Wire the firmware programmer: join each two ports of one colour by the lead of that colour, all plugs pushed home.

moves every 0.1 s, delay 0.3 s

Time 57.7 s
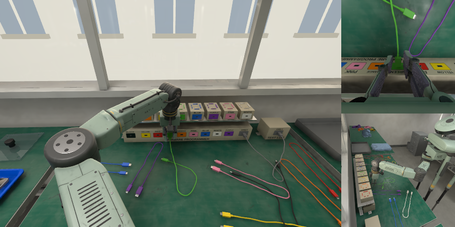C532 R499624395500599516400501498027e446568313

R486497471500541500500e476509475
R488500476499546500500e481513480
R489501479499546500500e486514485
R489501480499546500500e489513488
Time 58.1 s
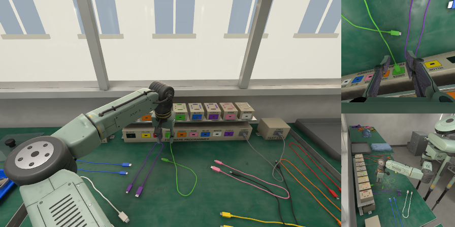C532 R494619383506599516406500534040e437566303

R489501481499546500500e491513490
R491501483499546500500e494510493
R492502483500547500500e497509497
R491502483500546500500e497509497
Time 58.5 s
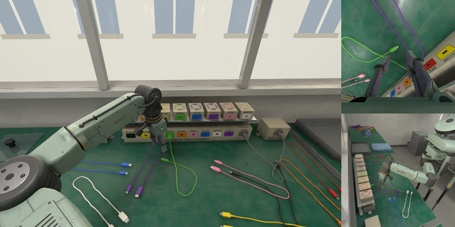C532 R489619374514599508449500586040e430572296

R491502484500545500500e498508498
R492502484500545500500e499505499
R492502483500547501500e499497498
R492502483500546501500e498489495
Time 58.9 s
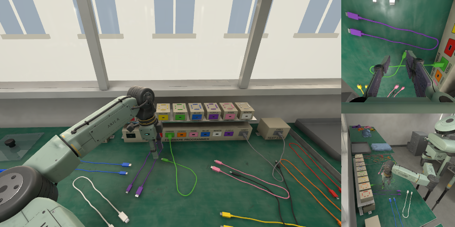C532 R484620365516599496524500597040e427577293

R492502482499546500500e499484495
R491503481499546500500e498485493
R491503480500545500500e497480489
R490504478500545500500e495485486
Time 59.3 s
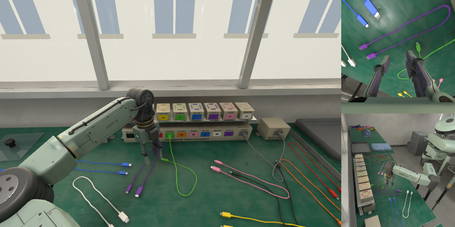C532 R481621358509599487581500559040e426573291

R489504477500543500500e493496485
R490504477500536500500e491503483
R490504478500527500500
R491503481499517500500
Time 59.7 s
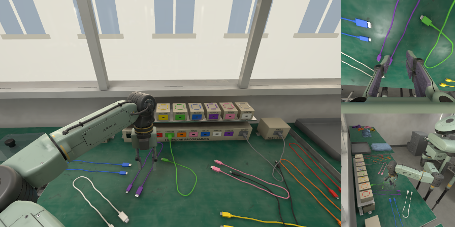C532 R477622350500599484600501503040e425568287

R494502488499507500500
R497501494
hold
hold
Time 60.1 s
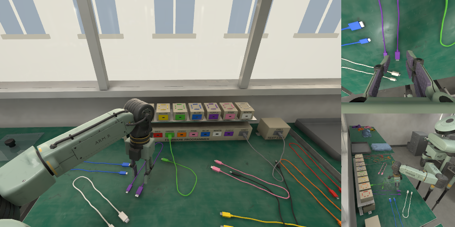C532 R473624340495599485595500468040e421570278

hold
hold
R499508499500499500487
R498517498
R498523497e497510496
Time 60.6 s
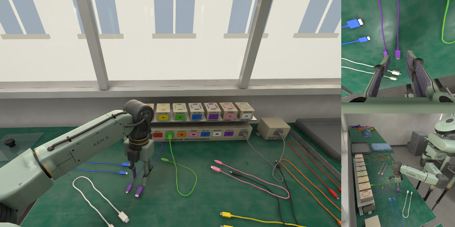C532 R472624340494599485595500468040e420570278

R499524497e497510496
R500520498e498510498
R500514500e498507498
R500508500
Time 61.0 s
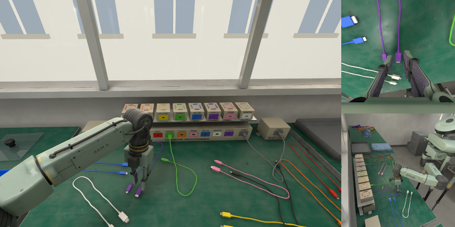C532 R472633339495599485595500469027e419575277

R499504500
hold
hold
R500501500500500500473
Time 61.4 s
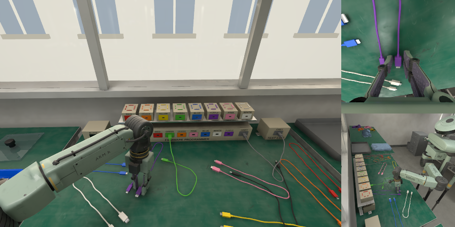C532 R472637339495599485595500469027e419577277

hold
hold
R499501500
hold
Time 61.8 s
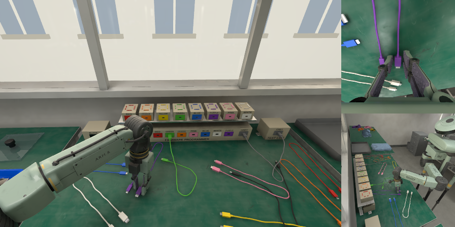C532 R472637339495599485595500469021e419577277

hold
hold
hold
hold
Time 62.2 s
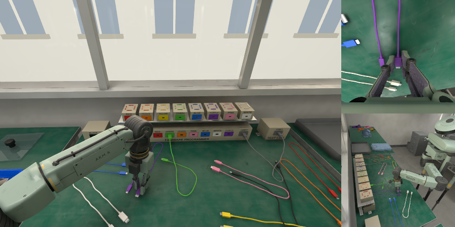C532 R472637339495599485595500469017e419577277

hold
R499492500
R501482501500498500500
R509470504500492500500e504483506
R518462507500485500500e508478513
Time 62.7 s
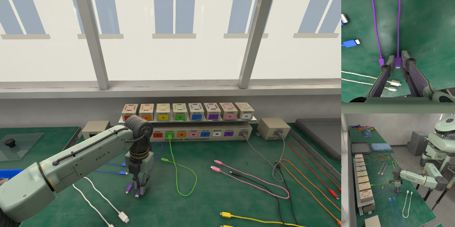C532 R472637339495599485595500469016e419577277

R527461511500477500500e512476519
R534466514500471500500e515476523
R537471515500466500500e517478524
R536476515500464500500e516480520
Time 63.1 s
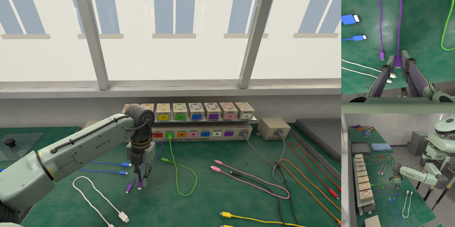C532 R477623341497599485599500484016e422568281

R535480514500464499500e516479516
R534483514500464499500e516479514
R533486513500463500500e515481512
R533488513500461500500e514490514
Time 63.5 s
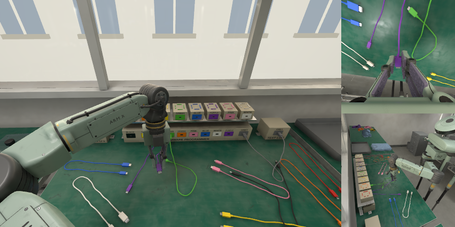C532 R491612347504599485596501529016e428561289

R534490513501461500500e512498515
R534492514501461499500e512503517
R533495513500462499500e513502517
R533497513500461500500e514505519
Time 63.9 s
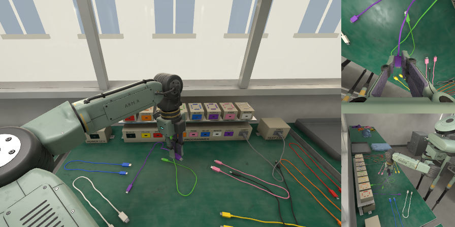C532 R505605352511599489566501575016e435553295

R534499513500461500500e517501519
R534501513501461500500e519503520
R534503513501462500500
R535505513500461500500e524499520
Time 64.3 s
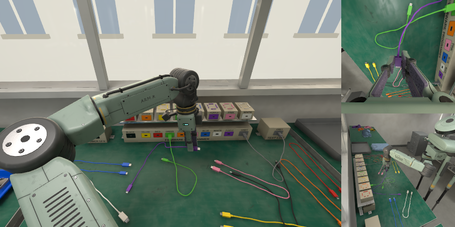C532 R520603358515599497514501599016e441554303

R535506513500462499500e526501521
R536508513501462499500e530499521
R537510514501463500500e533505523
R539512515500462500500
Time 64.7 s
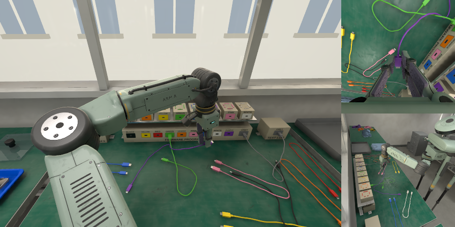C532 R535604364514599506458500591016e451553312

R540516516500463500500
R541518517501464500500
R540521521501467500500
R537523525501472499500e548507515
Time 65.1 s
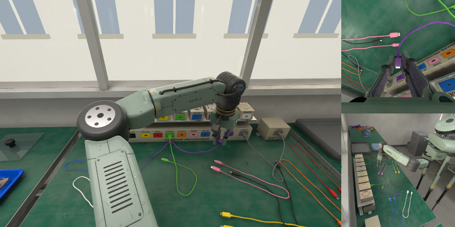C532 R554609371507599513412500548016e471555324

R529523529501480499500e541512512
R519521530501489500500e533514509
R509519527501495500500
R502515523
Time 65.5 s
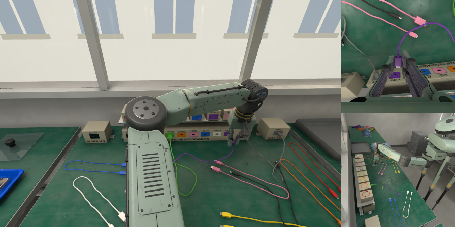C532 R571618380501599515400500505016e492558331

R499509516
R499506511
hold
hold
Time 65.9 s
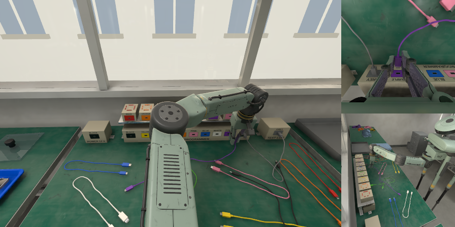C532 R574625390499599516400500497016e498563333

hold
hold
hold
R499500505
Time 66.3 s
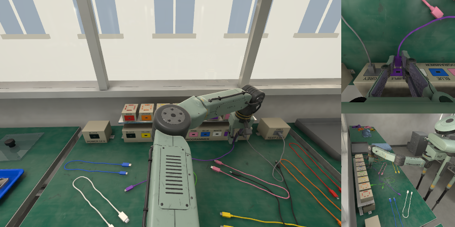C532 R574627393499599516400500498016e499564333

R499500509
R499500509
R500500506
R500500505
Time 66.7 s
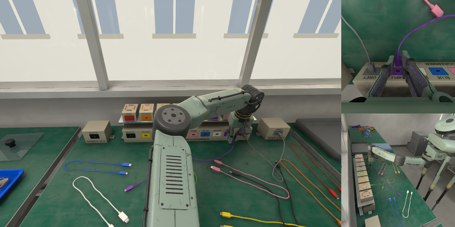C532 R574627395499599516400500498016e500564333

R500500505
R500500506
R500500507
hold
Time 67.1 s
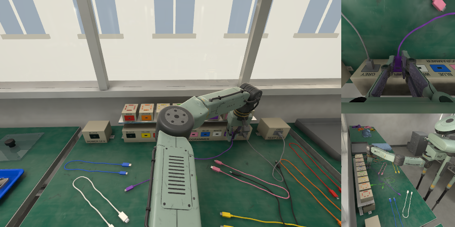C532 R574627397500599516400500498016e502566334

hold
hold
R499500507
R499500509
R499501510
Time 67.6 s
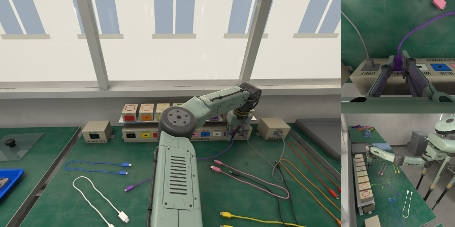C532 R574627398499599515400500498016e503566334

R499501511502499499500
hold
hold
hold
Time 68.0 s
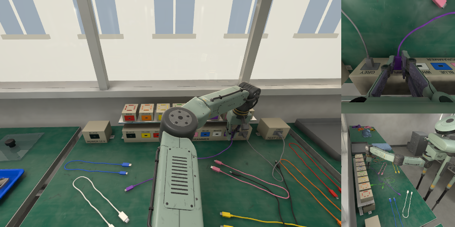C532 R574627399499599514400500498016e504567334

R499501503
R499501499e494494499
hold
hold
